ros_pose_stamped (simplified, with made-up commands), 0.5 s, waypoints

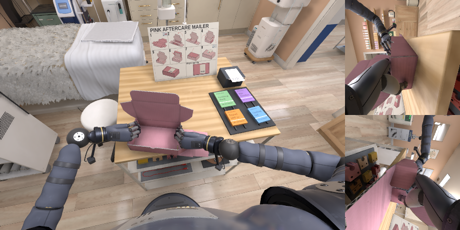R 417 -93 917, 85 21 -49, -19 98 9, 0, tips 15 43 124, 22 55 126, 4 54 125, -13 54 122, -27 51 109. L 468 120 913, 67 -41 -62, 41 90 -14, 6, tips 15 -38 124, 21 -60 124, 4 -57 124, -13 -58 121, -28 -59 110. Base. Head -8 54. Camera 120 -9 1482, 58 -8 -81, -14 -99 0
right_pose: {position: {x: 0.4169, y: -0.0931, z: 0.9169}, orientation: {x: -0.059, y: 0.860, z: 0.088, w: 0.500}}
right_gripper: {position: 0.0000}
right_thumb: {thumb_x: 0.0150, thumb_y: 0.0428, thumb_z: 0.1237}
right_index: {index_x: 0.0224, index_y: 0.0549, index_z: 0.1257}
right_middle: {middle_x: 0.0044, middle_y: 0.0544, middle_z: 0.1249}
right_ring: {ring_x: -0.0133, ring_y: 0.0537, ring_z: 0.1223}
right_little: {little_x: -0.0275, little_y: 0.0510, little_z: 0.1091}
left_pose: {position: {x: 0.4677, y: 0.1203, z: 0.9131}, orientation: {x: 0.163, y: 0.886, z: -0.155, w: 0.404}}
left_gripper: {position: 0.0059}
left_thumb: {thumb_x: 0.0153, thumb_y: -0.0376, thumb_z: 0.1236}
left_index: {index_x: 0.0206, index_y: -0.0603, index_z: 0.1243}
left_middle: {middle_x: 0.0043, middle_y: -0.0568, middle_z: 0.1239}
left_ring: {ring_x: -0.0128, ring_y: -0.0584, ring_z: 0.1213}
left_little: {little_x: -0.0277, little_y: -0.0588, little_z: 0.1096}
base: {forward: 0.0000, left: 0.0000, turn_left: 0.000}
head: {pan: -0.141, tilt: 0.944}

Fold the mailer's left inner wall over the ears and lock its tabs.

right_pose: {position: {x: 0.4191, y: -0.0945, z: 0.9054}, orientation: {x: -0.063, y: 0.853, z: 0.081, w: 0.512}}
right_thumb: {thumb_x: 0.0199, thumb_y: 0.0750, thumb_z: 0.1060}
right_index: {index_x: 0.0193, index_y: 0.0351, index_z: 0.1164}
right_middle: {middle_x: 0.0042, middle_y: 0.0463, middle_z: 0.1210}
right_ring: {ring_x: -0.0122, ring_y: 0.0481, ring_z: 0.1198}
right_little: {little_x: -0.0273, little_y: 0.0514, little_z: 0.1089}
left_pose: {position: {x: 0.4686, y: 0.1194, z: 0.8968}, orientation: {x: 0.153, y: 0.889, z: -0.140, w: 0.407}}
left_gripper: {position: 0.0000}
left_thumb: {thumb_x: 0.0168, thumb_y: -0.0535, thumb_z: 0.1185}
left_index: {index_x: 0.0206, index_y: -0.0572, index_z: 0.1232}
left_middle: {middle_x: 0.0045, middle_y: -0.0529, middle_z: 0.1237}
left_ring: {ring_x: -0.0128, ring_y: -0.0568, ring_z: 0.1204}
left_little: {little_x: -0.0275, little_y: -0.0590, little_z: 0.1096}
